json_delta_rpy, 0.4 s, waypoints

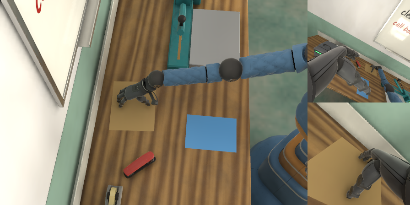R 607 -683 14, -1 1 -100, 75 -66 -1, 96, tips 17 -16 120, 29 110 121, 6 114 122, -18 110 119. L 456 18 568, -25 -83 -49, -97 24 9, 96, tips 17 13 122, 29 -106 123, 6 -107 125, -18 -107 121. Camera 1002 -20 1515, -28 -36 -89, -78 63 -2

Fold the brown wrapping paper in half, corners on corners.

{"right": {"position": {"x": -3.3, "y": 2.4, "z": -6.4}, "rotation": {"roll": -1.2, "pitch": -0.9, "yaw": 0.0}, "thumb": {"thumb_x": 0.6, "thumb_y": -0.4, "thumb_z": -0.2}, "index": {"index_x": 0.3, "index_y": -0.4, "index_z": -0.5}, "middle": {"middle_x": 0.0, "middle_y": -7.8, "middle_z": 1.3}, "ring": {"ring_x": 0.1, "ring_y": 0.0, "ring_z": -0.3}}, "left": {"position": {"x": 0.1, "y": -0.1, "z": -0.1}}}
